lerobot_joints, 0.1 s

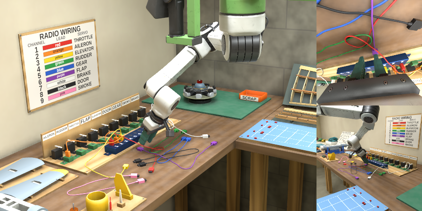R joints 50 87 -124 124 -149 66 -80, 742 5 41, 54 -4 -84, 7 100 0, 28. Torso joints 507. Base. Camera -406 1360 756, 59 -74 -31, -79 -61 -3
{"j1.pos": 49.6, "j2.pos": 86.9, "j3.pos": -123.6, "j4.pos": 124.1, "j5.pos": -149.4, "j6.pos": 66.0, "j7.pos": -79.7, "grip.pos": 30, "t1.pos": 507.2, "forward.pos": 0.0, "left.pos": 0.0, "turn_left.pos": 0.0}

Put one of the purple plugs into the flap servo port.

{"j1.pos": 49.3, "j2.pos": 84.8, "j3.pos": -124.8, "j4.pos": 123.6, "j5.pos": -153.5, "j6.pos": 67.3, "j7.pos": -78.3, "grip.pos": 30, "t1.pos": 507.4, "forward.pos": 0.0, "left.pos": 0.0, "turn_left.pos": 0.0}
